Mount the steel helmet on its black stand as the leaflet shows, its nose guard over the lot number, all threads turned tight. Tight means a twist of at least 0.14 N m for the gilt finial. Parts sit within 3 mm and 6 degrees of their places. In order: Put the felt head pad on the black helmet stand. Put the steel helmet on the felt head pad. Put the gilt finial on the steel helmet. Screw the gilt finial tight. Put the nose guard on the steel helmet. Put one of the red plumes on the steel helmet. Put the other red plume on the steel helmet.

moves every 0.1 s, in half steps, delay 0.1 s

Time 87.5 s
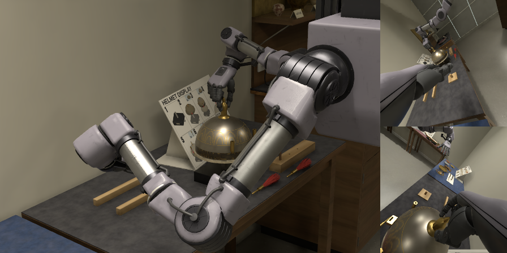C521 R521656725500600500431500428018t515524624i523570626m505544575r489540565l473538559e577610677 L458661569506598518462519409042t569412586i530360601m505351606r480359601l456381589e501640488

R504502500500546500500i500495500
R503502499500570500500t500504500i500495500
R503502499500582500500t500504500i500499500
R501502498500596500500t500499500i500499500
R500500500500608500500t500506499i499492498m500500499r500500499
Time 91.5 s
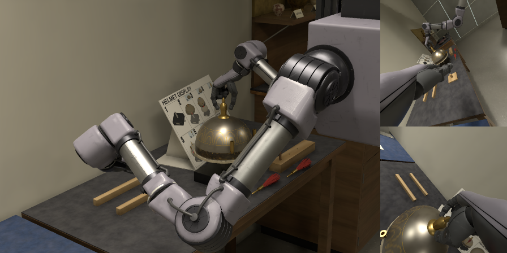C521 R522656725501600502402501522018t515523624i523570625m505543573r489541564l473537558e591640664 L458661569506598518462519409042t569412586i530360601m505351606r480359601l456381589e501640488

R497498501497402501500
R497498501497414501500
R498500499497426501500
R499498497499448502500
R501498498500472500500
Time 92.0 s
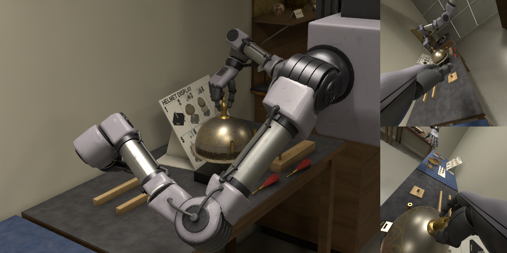C521 R521656725500600500422500438019t515523625i523570625m505544574r489540565l473538559e580617676 L458661569506598518462519409042t569412586i530360601m505351606r480359601l456381589e501640488

R503500499501488498500
hold
Rr500500501l500500501
hold
Rt500502500i500499500
R500500500500508500500t500505500i500496500
